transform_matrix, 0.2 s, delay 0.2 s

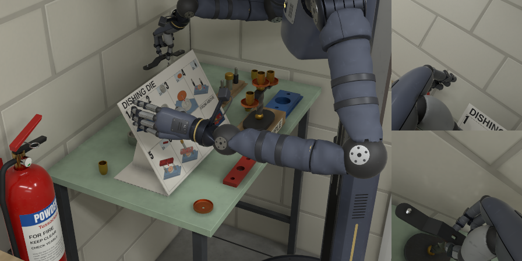R 456 -464 189, 0 0 -100, 71 -70 0, 10, tips 15 29 124, 16 64 126, 7 45 63, -10 43 56, -22 42 51. L 476 133 303, 36 -91 -18, -90 -29 -32, 96, tips 15 12 123, 21 -106 124, 4 -106 125, -13 -107 122, -28 -104 102. Base. Camera 447 1399 989, -4 -86 -51, -100 6 -2
right matrix: 0.704 0.710 -0.003 0.456 0.710 -0.704 -0.004 -0.464 -0.005 0.000 -1.000 0.189; gripper: 0.010; thumb: 0.015 0.029 0.124; index: 0.016 0.064 0.126; middle: 0.007 0.045 0.063; ring: -0.010 0.043 0.056; little: -0.022 0.042 0.051
left matrix: -0.235 -0.902 0.362 0.476 -0.280 -0.294 -0.914 0.133 0.931 -0.316 -0.183 0.303; gripper: 0.096; thumb: 0.015 0.012 0.123; index: 0.021 -0.106 0.124; middle: 0.004 -0.106 0.125; ring: -0.013 -0.107 0.122; little: -0.028 -0.104 0.102
base: 0.000 0.000 0.000

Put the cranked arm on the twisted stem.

right matrix: 0.526 0.851 0.006 0.444 0.851 -0.526 0.002 -0.489 0.005 0.003 -1.000 0.182; gripper: 0.000; thumb: 0.017 0.045 0.119; index: 0.018 0.048 0.120; middle: 0.006 0.045 0.063; little: -0.021 0.041 0.051
left matrix: -0.235 -0.902 0.363 0.476 -0.281 -0.294 -0.914 0.133 0.931 -0.317 -0.184 0.303
